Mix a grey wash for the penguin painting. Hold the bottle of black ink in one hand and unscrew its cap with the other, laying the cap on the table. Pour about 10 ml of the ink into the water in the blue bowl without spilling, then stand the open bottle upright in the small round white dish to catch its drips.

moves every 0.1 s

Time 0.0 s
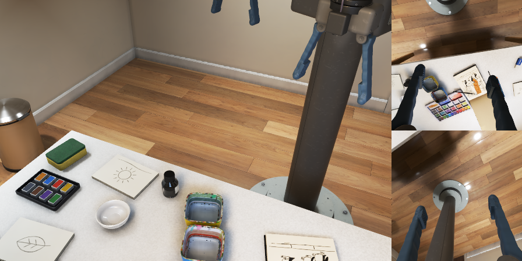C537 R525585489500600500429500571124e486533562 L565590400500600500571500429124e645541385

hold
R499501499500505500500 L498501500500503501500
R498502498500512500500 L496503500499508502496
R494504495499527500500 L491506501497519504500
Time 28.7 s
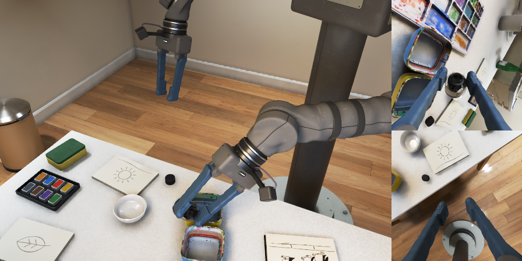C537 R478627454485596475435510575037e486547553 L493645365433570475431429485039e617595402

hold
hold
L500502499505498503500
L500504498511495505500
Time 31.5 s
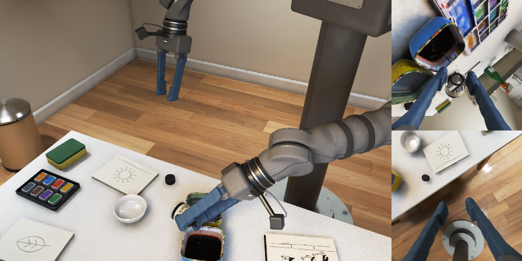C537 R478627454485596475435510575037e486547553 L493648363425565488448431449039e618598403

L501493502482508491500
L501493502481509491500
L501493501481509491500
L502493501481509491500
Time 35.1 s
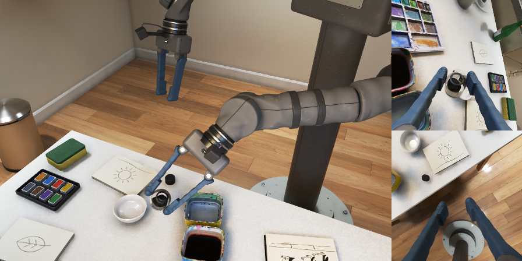C537 R478627454485596475435509575037e486547552 L476643373430561463430452553039e605592407

L476502513481514495500
L476503513481514496500
L476505513481515496500
L475506513481514496500
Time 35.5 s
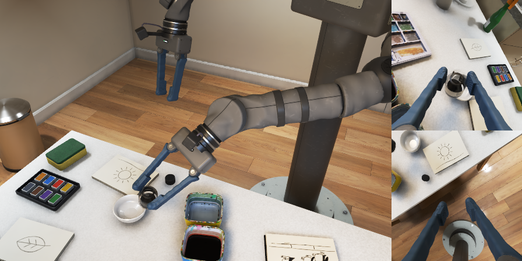C537 R478627454485596475435509575037e486547552 L468644378427556462438469573039e598591411

L475507514482514496500
L476508514482514495500
L477507513482514495500
L478506511483513496500
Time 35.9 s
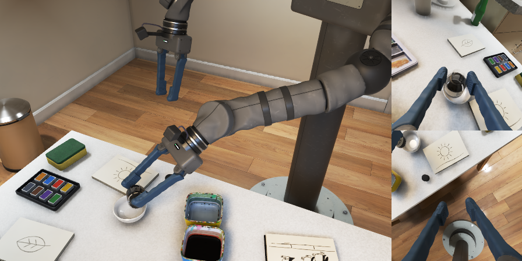C537 R478627454485596475435509575037e486547552 L460647382423552462450489586039e591590417

L482505509486510497500
L487504507490507498500
hold
hold
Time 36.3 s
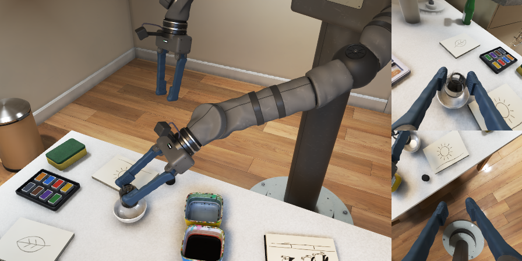C537 R478627454485596475435510575037e486547552 L456648384422550463457500590039e585589423

L499500500499501500500
L500500500
hold
hold
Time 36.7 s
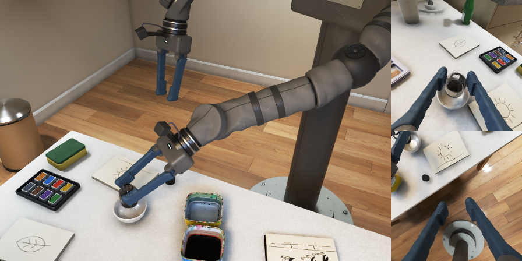C537 R478627454485596475435510575037e486547553 L456648384421549463458500591039e585589423

L500504500
L500508500
L499515500
L499520500
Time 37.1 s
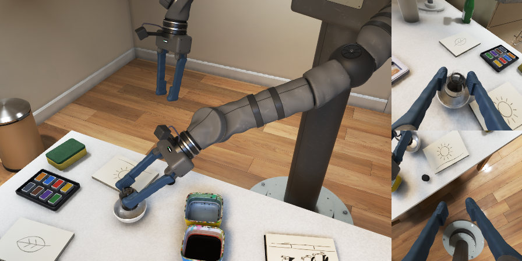C537 R478627454485596475435510575037e486547553 L456651384421549463458500591039e584590425

L499520500
L500516500
L500510500
L500507500
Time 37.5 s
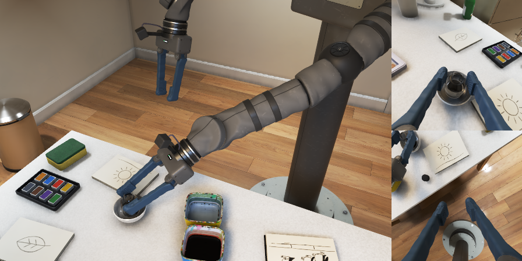C537 R478627454485596475435510575037e486547552 L456656384421549463458500591039e581591431

hold
hold
hold
hold
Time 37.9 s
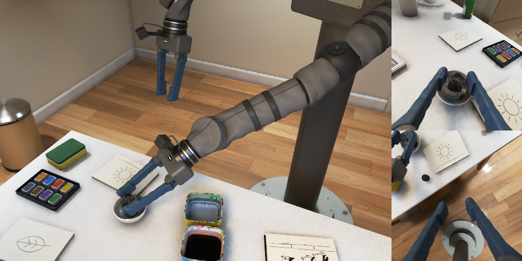C537 R478627454485596475435510575037e486547552 L456657384421549463458500591039e580591433

L500501500500500500512
hold
hold
hold
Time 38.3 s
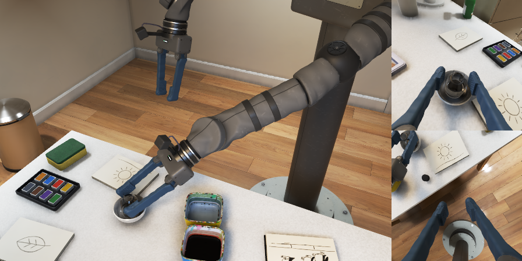C537 R478627454485596475435510575037e486547553 L456657384421549463458500591051e580591433

hold
L500500500
hold
L502497501
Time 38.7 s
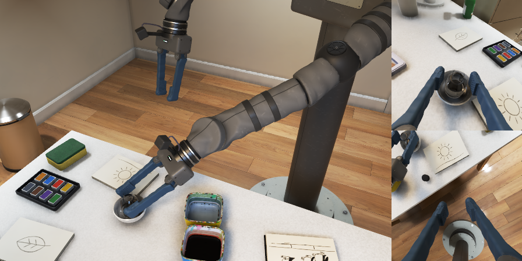C537 R478627454485596475435510575037e486547553 L456657384421549463458500591051e580591433

L504492503500500499507
L511482505
L519474508500500500521
L531467514
